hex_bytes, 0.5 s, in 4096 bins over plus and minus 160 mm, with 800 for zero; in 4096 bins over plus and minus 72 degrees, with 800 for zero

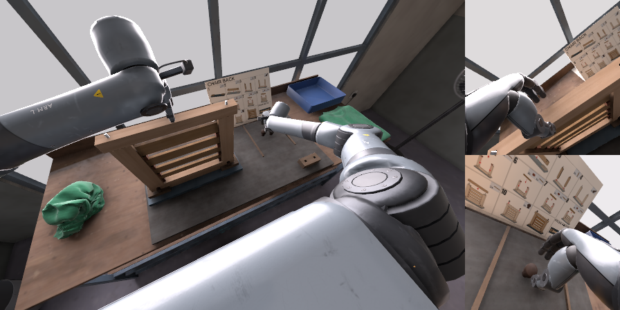R 193 658 669, 1 100 0, -6 0 100, 44, tips 17 16 123, 26 77 125, 6 77 125, -13 40 66. L -190 301 376, 1 100 1, 39 0 -92, 56, tips 17 -10 124, 27 -82 125, 6 -83 125, -16 -83 121. Base. Head -24 55. Camera 744, 0 82 57, 100 0 0

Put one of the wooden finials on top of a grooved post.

80E7F799480180E7F28BD8008008008008008008008008008008008008008008008008008006BC800800800800800800800800800800800800800800800800800
